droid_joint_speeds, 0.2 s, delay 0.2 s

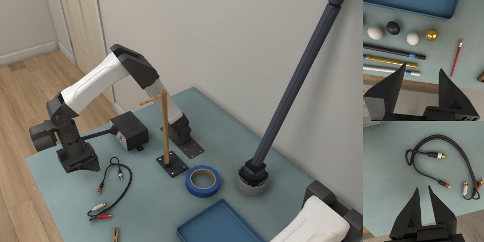R joints -8 26 92 65 83 -8, 384 -328 43, -3 13 -99, 0 99 13, 23. L joints 1 21 80 75 89 -1, 398 291 112, 5 -3 -100, 4 100 -2, 75. Camera 559 381 831, -44 -61 -66, -81 59 0

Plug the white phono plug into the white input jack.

[0.14, -0.35, 0.43, -0.08, -0.07, -0.95, 0.70, 0.00, 0.00, 0.00, 0.00, 0.00, 0.00, 0.00]
